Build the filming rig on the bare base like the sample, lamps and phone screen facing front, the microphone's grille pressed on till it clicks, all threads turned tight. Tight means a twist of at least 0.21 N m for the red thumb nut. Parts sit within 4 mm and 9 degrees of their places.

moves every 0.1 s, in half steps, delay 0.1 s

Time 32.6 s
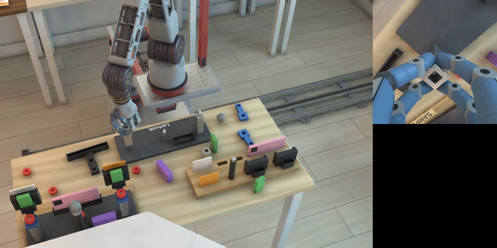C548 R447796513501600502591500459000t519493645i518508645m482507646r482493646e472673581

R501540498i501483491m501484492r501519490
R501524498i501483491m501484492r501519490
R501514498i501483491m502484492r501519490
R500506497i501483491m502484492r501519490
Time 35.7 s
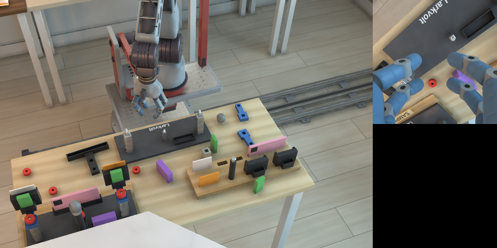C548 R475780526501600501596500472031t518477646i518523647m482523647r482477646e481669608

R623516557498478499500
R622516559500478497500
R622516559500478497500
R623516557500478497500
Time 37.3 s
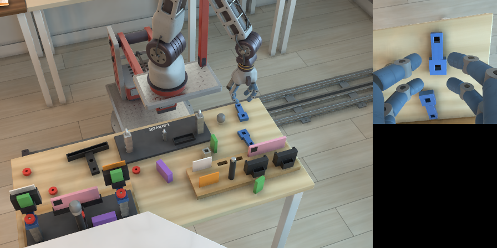C548 R557806564499600500598501522031t518477646i518523647m482523647r482477646e504672595

R502518501
hold
hold
R495514509
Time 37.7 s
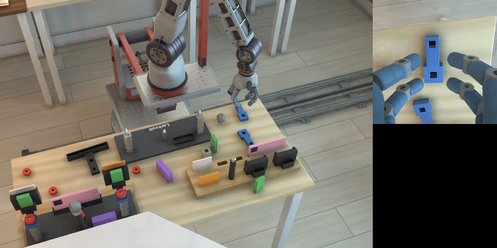C548 R557810564500600500598500522031t518477646i518523647m482523647r482477646e506673594

R491532518500498500500
R491550518
R494554511
R498546503
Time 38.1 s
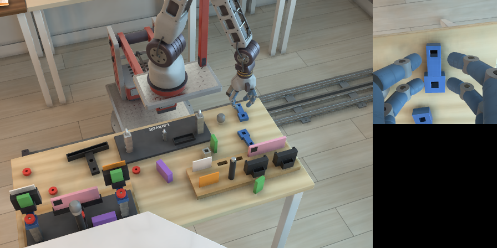C548 R556817567500600500597500523031t518477646i518523647m482523647r482477646e512675591

R499532502
hold
hold
hold
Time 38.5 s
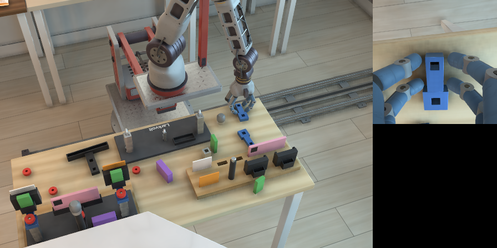C548 R555822567500600500597500523031t518477646i518523647m482523647r482477646e516676589

hold
Rt500501500i500498500m500498500r500501500
Rt500505500i500495500m500495500r500505500
Rm500495500
Rt500505500i500495500m500495500r500505500
Rt500505500i500495500m500495500r500505500
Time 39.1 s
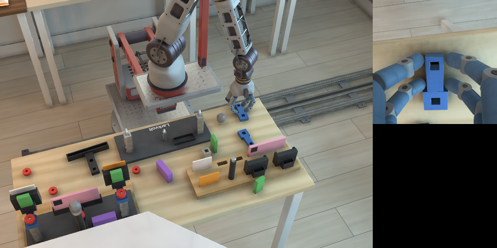C548 R556822567500600500597500523022t518481646i518519647m482519647r482481646e516676589

Rt500505500i500495500m500495500r500505500
Rt500502499i500497499m500496499r500503499
R500502500t500506497i500489495m500489495r500510496
Rt500512495i500481492m500481492r500517493
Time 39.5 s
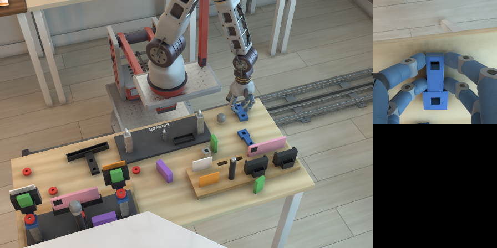C548 R556822567500600500597500523019t518483647i518518647m482517647r482482647e515676590

Rt500514494i500480491m500480491r500520491
Ri500481492
Rr500519492
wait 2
R498482499
R494462498
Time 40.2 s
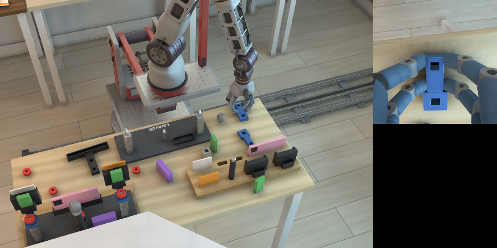C548 R555822567500600500597500523016t518484646i518516646m482516646r482483646e515676590

R478438490500498500500
R457428481500496500500
R433420469500494500500
R418420462500494500500
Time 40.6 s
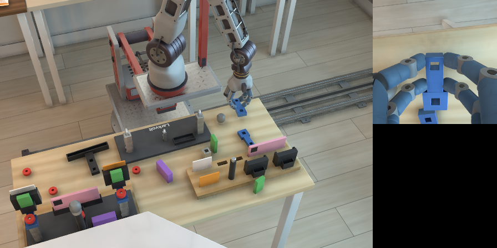C548 R551812565501600500597499524016t518484646i518516646m482516646r482483646e504672594

R408422458500494500500
R404426457500492500500
R401432454499492502500
R401436454499492502500
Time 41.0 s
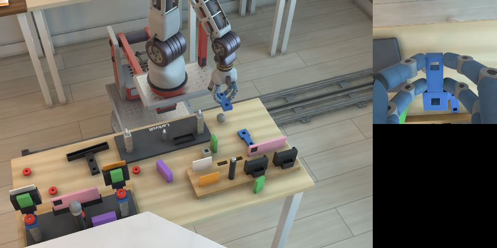C548 R531794556502600501595498530016t518484646i518516646m482516646r482483646e480669609

R407446456499494502500
R416458461499496502500
R435480469
R455500479499498502500
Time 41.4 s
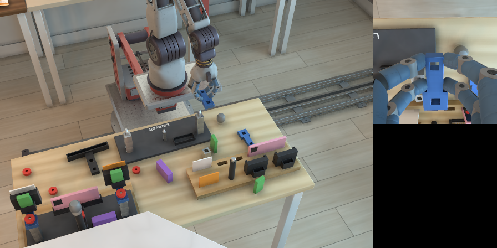C548 R514784548503600500594498533016t518484646i518516646m482516646r482483646e476670619

R476518488
R491522495
R500516497
hold
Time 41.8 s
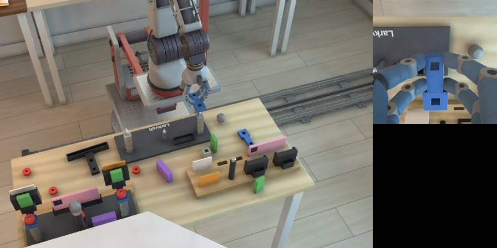C548 R509787546502600500594498534016t518484646i518516646m482516646r482483646e477669617

hold
R500500500
hold
R499502502499500502500
R499504502
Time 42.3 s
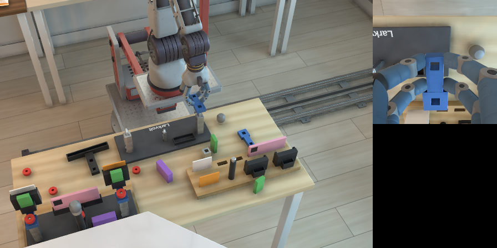C548 R509788546502600500594499534016t518484646i518516646m482516646r482483646e477669617

R500506503499500502500
R502508501
R500510500
R500510500
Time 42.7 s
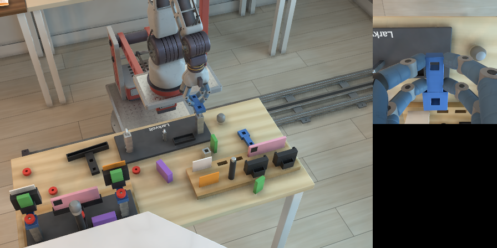C548 R509790547501600499594500534016t518484646i518516646m482516646r482483646e478669616

R500510500
R500510500
R500512500
R500512500
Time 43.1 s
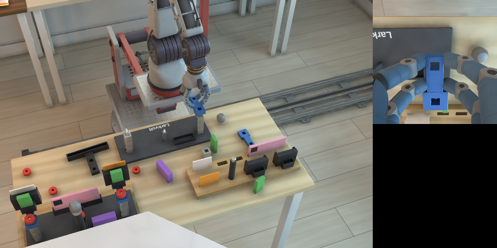C548 R509792547501600499594500534016t518484646i518516646m482516646r482483646e478669614

R500512500
R500510500
R500510500500498500500
R500512500
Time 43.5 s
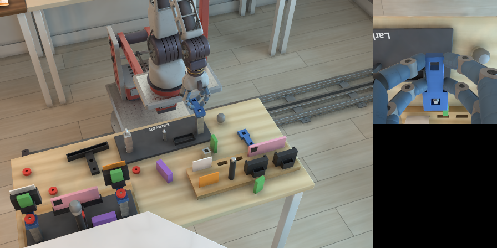C548 R509794547501600499594500534016t518484646i518516646m482516646r482484646e479669613

R498512499500496500500
R498510499500496500500
R498508499500496500500
hold
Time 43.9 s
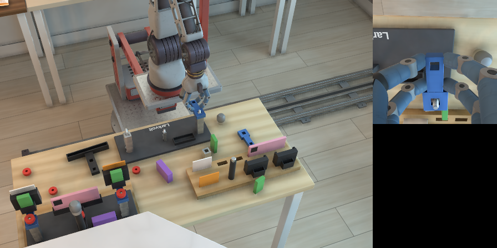C548 R509796547501600499593500537016t518484646i518516646m482516646r482483646e480669610

hold
hold
R500502500t500507498i500490497m500490497r500510497
Rt500499500i500499500m500499500r500501500
R501502498i500501500m500501500r500499500
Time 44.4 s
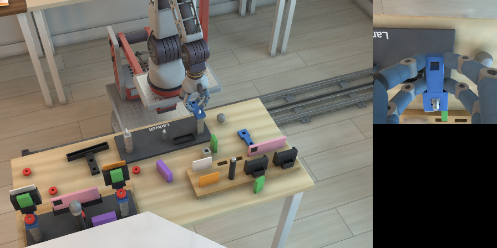C548 R509797547501600499593500537018t518483646i518517647m482517647r482483646e480669610

hold
Rt500500499i500501500m500501500r500500499
Rt500499500r500499500
Rt500495500i500504500m500505500r500496500
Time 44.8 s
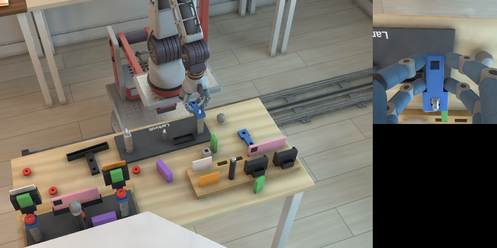C548 R509797546501600499593500537021t518481646i518519647m482518647r482481646e480669610

Ri500505499r500495500
Ri500504500
Rm500502500r500498500
R499488502
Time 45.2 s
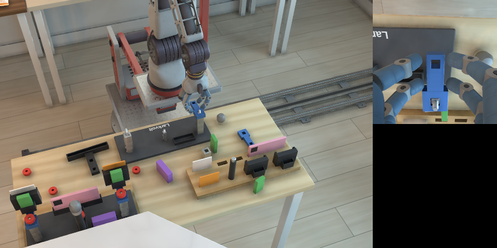C548 R509797546501600499593500537030t518477646i518523646m482523647r482477646e480669610

R500468500
R504448498500506500500
R509440495500518500500
R526448490500540500500
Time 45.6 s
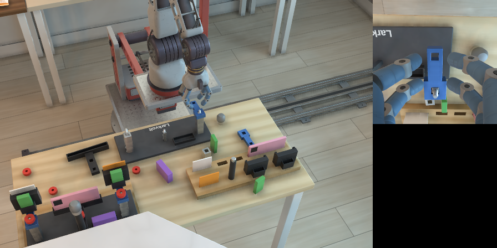C548 R510788546501600499595500532030t518477646i518523647m482523647r482477646e477669616

R549470480501564498500
R568492472501586498500
R573506469501600498500
R572514471501610498500
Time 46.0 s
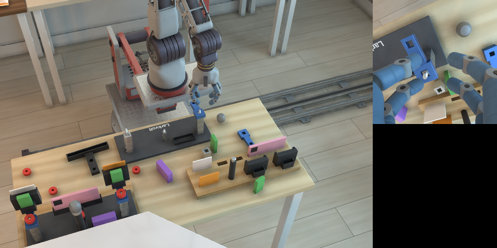C548 R520784542501600499599499487030t518477646i518523647m482523647r482477646e479669612

R567518471501612498500
R561520475500612497500
R560522476498612499500
R559522478500614497500
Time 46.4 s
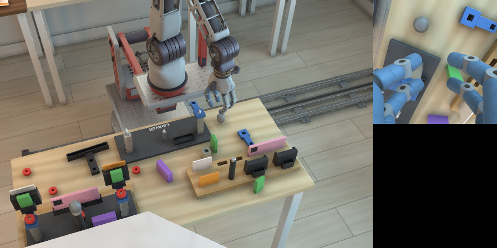C548 R534789536500600499555499416030t518477646i518523647m482523647r482477646e489670598

R558524475501614498500
R557526477501612498500
R558530475500612500500
R559534478498612499500
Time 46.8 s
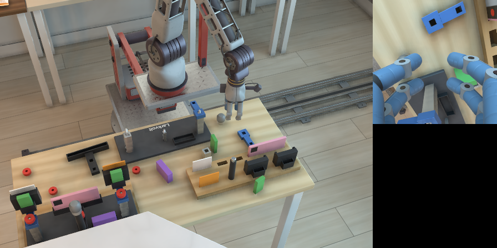C548 R546794531500600500480500402030t518477646i518523647m482523647r482477646e498672588

R558542475498614499500
R556552478500606497500
R547560479500594497500
R534556486500574500500
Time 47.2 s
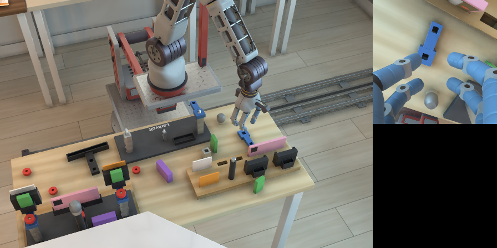C548 R557804526500600500420500441030t518477646i518523647m482523647r482477646e509677578

R518544494500550500500
R507526498498526499500
R500512500498510499500
hold
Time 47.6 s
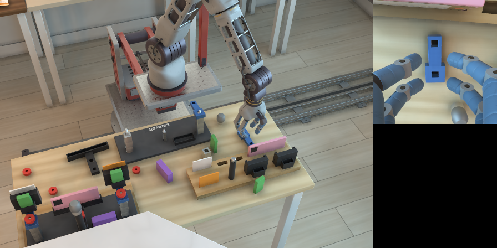C548 R559810525500600500408500461030t518477646i518523647m482523647r482477646e514680574

hold
hold
R504514488
R509532479501500498500
R509550479
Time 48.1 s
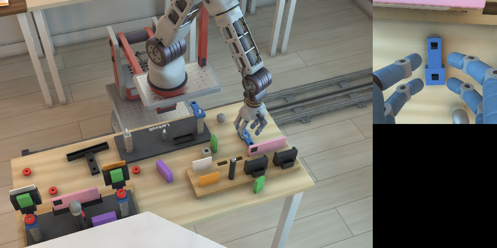C548 R560812524500600500408500461030t518477646i518523647m482523647r482477646e514680573

R506552489
R502544497
R500530500
hold
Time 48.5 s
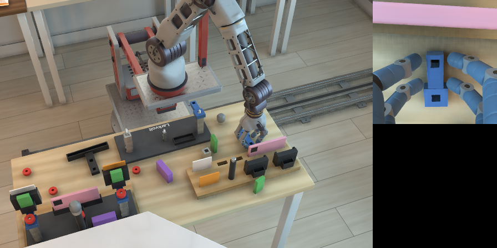C548 R561822522501600500408501462030t518477646i518523647m482523647r482477646e520685566

hold
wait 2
R500500500t500501500i500498500m500498500r500501500
Rt500504500i500495500m500495500r500504500
Ri500495500m500495500
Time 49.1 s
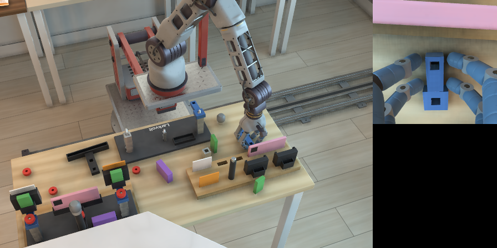C548 R561822522501600500408501462029t518478646i518522647m482522647r482477646e520686566

Rt500504500i500495500m500495500r500504500
Rt500504500i500495500m500495500r500504500
Rt500504501i500495500m500495500r500504501
Rt500499501i500499500m500499500r500501501
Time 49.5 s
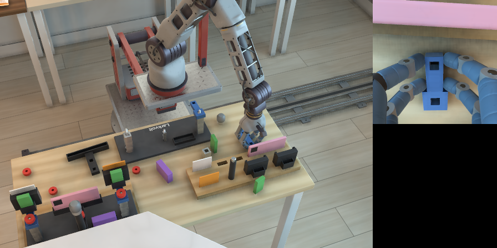C548 R561822522501600500408501462019t518482647i518517647m482517647r482481647e520686566

Rt500504498i500492497m500492497r500507498
Rt500510495i500485493m500485493r500514493
Rt500515494i500480491m500480491r500520491
hold
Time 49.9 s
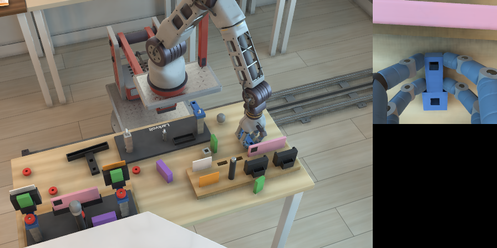C548 R561823522501600500408501462017t518483646i518516646m482516646r482483646e520686566

Rt500513495
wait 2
R500478500500496500500
R497454500500488500500
R490424500500474500500
R480410499502462501500
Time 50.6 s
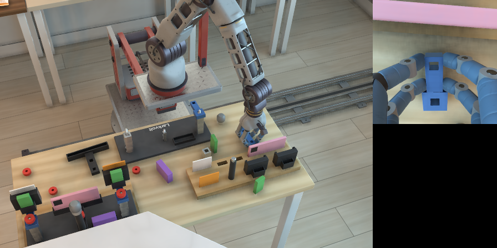C548 R560817522501600500410501456017t518483646i518516646m482515646r482483646e516682570

R467404499500452500500
R452412500500446500500
R433422500500440500500
R419432502502434501500
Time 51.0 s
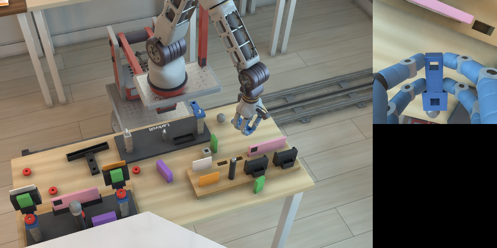C548 R553798522501600500430501429017t518483646i518516646m482515646r482483646e504675580

R405444501500424503500
R392456501500416503500
R382470500499408502500
R376480501500404500500
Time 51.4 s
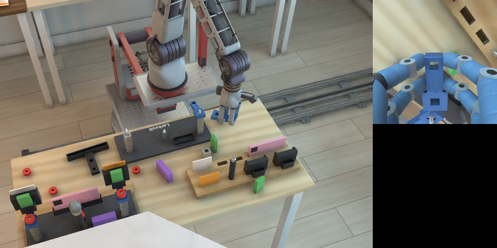C548 R533788522501600500476501403016t518483646i518516646m482515646r482483646e491671591

R375486503502402501500
R376488501500402503500
R379490501500404503500
R382490500500406503500
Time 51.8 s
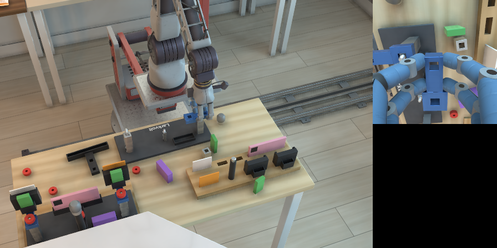C548 R508785523501600500542500409016t518483646i518516646m482515646r482483646e484669599

R383492502500408503500
R381490502500408503500
R378490499500410503500
R375492500502412501500
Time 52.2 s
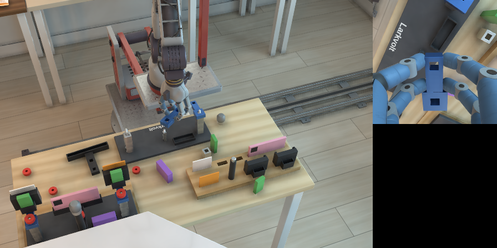C548 R485783523501600500588500452016t518483646i518516646m482515646r482483646e481669603

R369494500502414501500
R366496501500420503500
R369502500499428502500
R389512498500444503500
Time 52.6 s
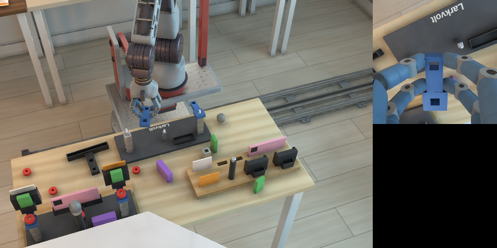C548 R459782524500600501600499508016t518483646i518516646m482515646r482483646e479669601

R414522498500460503500
R448530497500476503500
R477532500
R496522499
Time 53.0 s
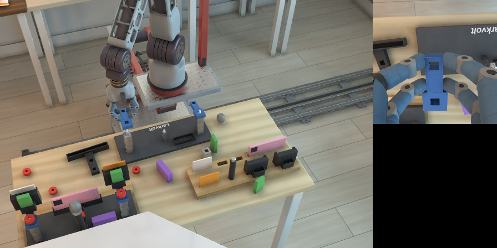C548 R443786524500600501595500532016t518483646i518516646m482515646r482483646e476670595

R500510500
hold
Rt500513494i500482493m500482493r500519492
hold
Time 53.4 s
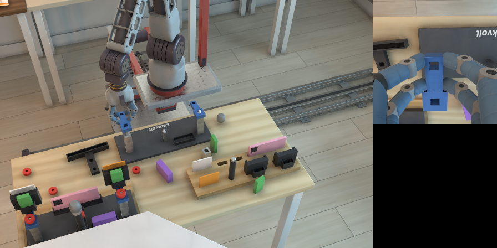C548 R443788524499600501595500532016t518483646i518516646m482515646r482483646e475670594

R500500500500498500500
R498502499500498497500
R498506499
R497510500500500497500
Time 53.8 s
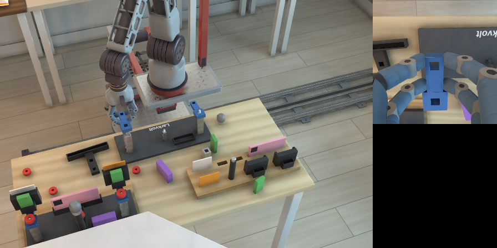C548 R443788524500600501594500533016t518483646i518516646m482516646r482483646e475670594

R500510500
R500512500
R500512500
R500512500
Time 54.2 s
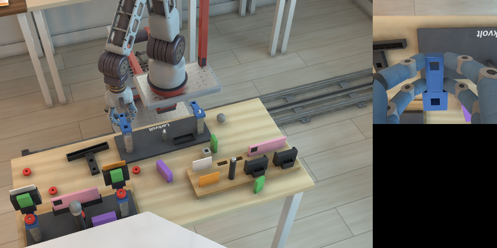C548 R443791524501600500594499533016t518483646i518516646m482516646r482483646e474670592

R500510500
R502512501
R500512500
R500512500500498500500
